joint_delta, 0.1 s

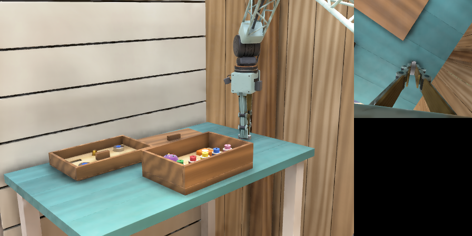R joints 81 61 71 0 48 -54, 185 -955 35, 0 0 -100, -46 -89 0, 15. Torso joints 178. Base. Camera 442 604 484, 1 -97 -24, -100 0 -2

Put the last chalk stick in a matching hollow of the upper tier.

R481487513500500450485 B500500500
